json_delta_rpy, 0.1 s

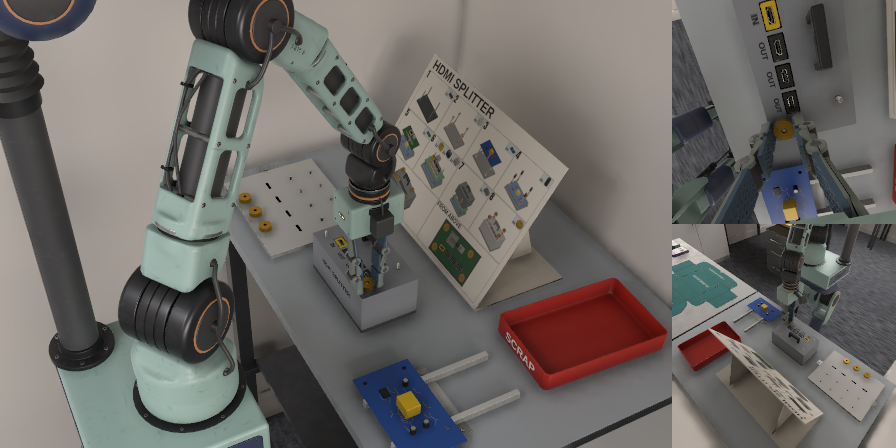R 386 162 960, 0 1 -100, 100 3 0, 25. Base. Camera -137 -770 1970, 34 69 -64, 89 -45 0

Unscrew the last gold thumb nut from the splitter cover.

{"arm": {"rotation": {"roll": 0.0, "pitch": 0.2, "yaw": 12.9}, "grip": 0.14}}
